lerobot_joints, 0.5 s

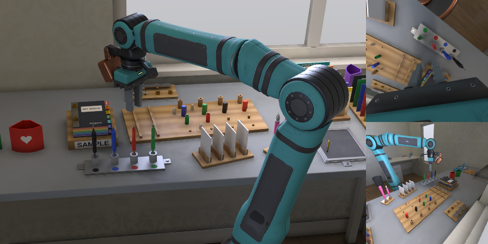R joints -59 -18 114 0 84 -5, 270 347 180, -1 -1 -100, -90 43 0, 26. Camera -1189 -23 1047, 84 13 -52, 17 -98 3
{"j1.pos": -59.0, "j2.pos": -18.2, "j3.pos": 114.5, "j4.pos": 0.0, "j5.pos": 84.4, "j6.pos": -5.3, "grip.pos": 23}

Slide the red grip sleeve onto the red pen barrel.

{"j1.pos": -40.2, "j2.pos": -18.1, "j3.pos": 116.8, "j4.pos": -0.5, "j5.pos": 81.5, "j6.pos": -25.4, "grip.pos": 23}
